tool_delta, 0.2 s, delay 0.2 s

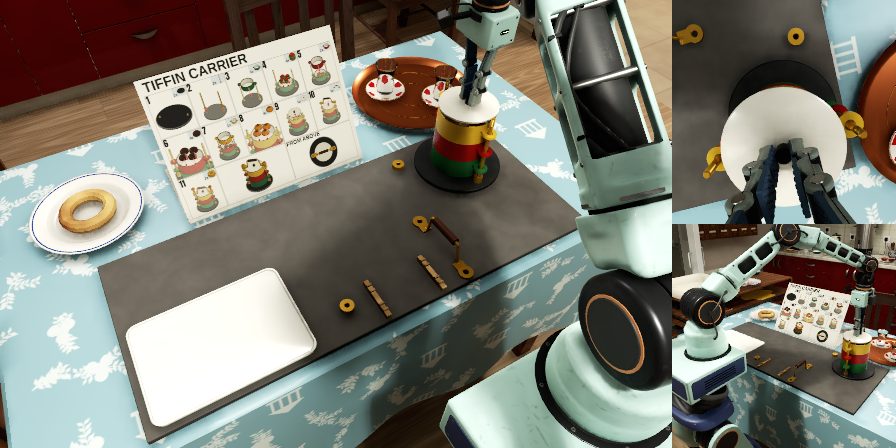R 257 622 871, 0 100 1, -47 -1 88, 14. Base. Camera 829, -2 76 65, 100 2 0

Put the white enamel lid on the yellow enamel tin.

R502501511500500500486 B500500500
